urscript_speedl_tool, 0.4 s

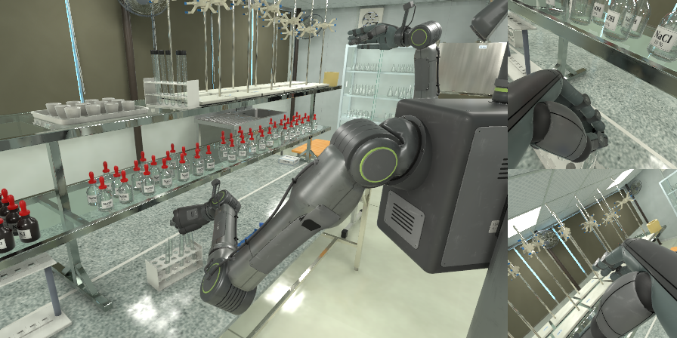R 357 -68 1259, -93 23 29, 23 -25 94, 114, tips 18 -13 147, 25 124 148, 5 125 149, -15 125 145, -33 123 122. L -245 588 1055, -25 68 69, 95 2 33, 3, tips 22 -41 149, 27 -59 147, 8 -64 148, -12 -51 67, -26 -50 61. Camera 793, 1 33 94, 100 -2 0

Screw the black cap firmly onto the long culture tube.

speedl(in_tool([0.000, -0.001, -0.002, 0.00, 0.00, 0.00]), a=5) # right
rq_move(0) # right
set_thumb([0.000, 0.000, 0.000]) # right
set_index([0.000, 0.000, 0.000]) # right
set_middle([0.000, 0.000, 0.000]) # right
set_ring([0.000, 0.000, 0.000]) # right
set_little([0.000, 0.000, 0.000]) # right
speedl(in_tool([-0.004, -0.005, -0.002, -0.32, 0.05, 0.31]), a=5) # left
rq_move(255) # left
set_thumb([0.000, 0.000, 0.000]) # left
set_index([0.000, 0.000, 0.000]) # left
set_middle([0.000, 0.000, 0.000]) # left
set_ring([0.000, 0.000, 0.000]) # left
set_little([0.000, 0.000, 0.000]) # left
